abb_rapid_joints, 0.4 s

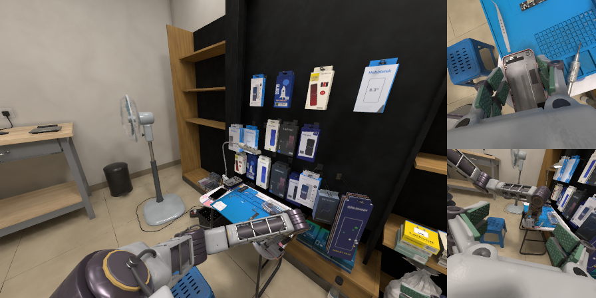R joints 17 42 -23 115 113 -59 126, 495 -55 248, 6 98 -17, 99 -8 -13, 112. L joints 39 31 -44 86 19 -110 112, 613 320 33, 6 49 -87, 99 -11 1, 66. Torso joints 44. Camera 89 68 690, 64 69 -33, 73 -68 0
T_ROB_R: MoveAbsJ [16.6,41.6,-22.7,114.5,112.8,-58.5,125.7], vmax, fine, tool0;
T_ROB_R: g_MoveTo 111.9;
T_ROB_L: MoveAbsJ [39.0,30.7,-44.5,86.3,19.0,-109.7,112.1], vmax, fine, tool0;
T_ROB_L: g_MoveTo 65.9;
Set_torso [43.6];

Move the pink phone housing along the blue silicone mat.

T_ROB_L: MoveAbsJ [39.0,30.6,-44.5,86.2,18.9,-109.8,112.2], vmax, fine, tool0;
T_ROB_L: g_MoveTo 80.9;
